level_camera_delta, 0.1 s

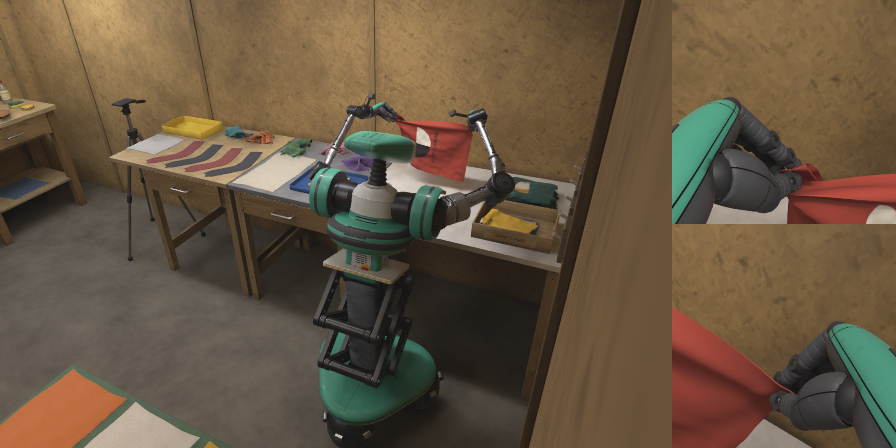R 558 838 2094, 3 88 48, 34 -46 82, 0, tips 14 44 124, 22 51 126, 3 47 125, -13 47 121, -27 49 109. L 241 826 2261, 83 55 -7, -25 27 -93, 0, tips 16 -38 125, 22 -50 126, 5 -48 125, -13 -47 121, -27 -49 109. Base. Camera 1164, -3 53 85, 100 5 0

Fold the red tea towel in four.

R504500500500501498501t504529485i497481491m501491495l500500500 L499504502501501501501t504468485i497519491m500507496l500500500
